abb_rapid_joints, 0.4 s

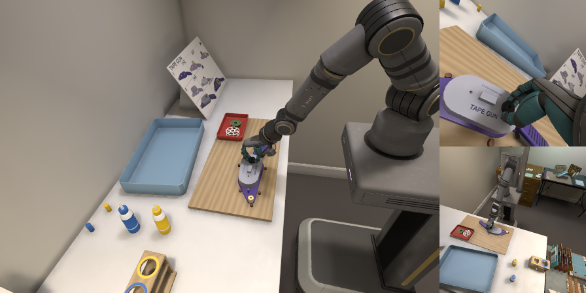R joints -41 37 -32 126 -158 10 -164, 472 33 57, 0 0 -100, 94 -33 0, 19, tips 12 23 104, 18 55 105, 3 55 104. Torso joints 576. Base. Camera 372 649 662, 25 -72 -65, -96 -25 -9
MoveAbsJ [-40.6,36.7,-31.7,126.4,-158.1,9.5,-164.1], vmax, fine, tool0;
g_MoveTo 19.1;
Set_thumb [12.3,23.4,104.0];
Set_index [18.0,55.3,105.0];
Set_middle [3.2,54.9,104.1];
Set_torso [575.6];
Set_base [0.0,0.0,0.0];

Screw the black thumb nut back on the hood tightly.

MoveAbsJ [-46.4,39.3,-36.6,125.6,-152.5,7.0,-162.4], vmax, fine, tool0;
g_MoveTo 4.1;
Set_thumb [14.3,35.8,100.6];
Set_index [16.9,46.5,102.6];
Set_middle [3.6,54.0,103.5];
Set_base [0.0,-0.1,0.0];
